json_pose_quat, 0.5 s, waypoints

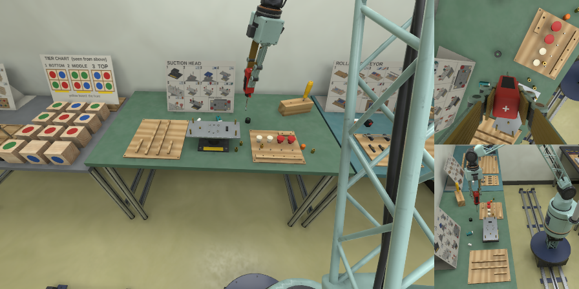R 840 104 295, -2 14 -99, -95 -30 -2, 41. Camera 60 214 673, 69 3 -72, 5 -100 0
{"arm": {"position": [0.840, 0.104, 0.295], "rotation": [0.048, -0.804, 0.591, 0.050], "gripper": 0.041}}

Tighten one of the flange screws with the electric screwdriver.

{"arm": {"position": [0.769, 0.221, 0.288], "rotation": [0.049, -0.805, 0.589, 0.053], "gripper": 0.030}}
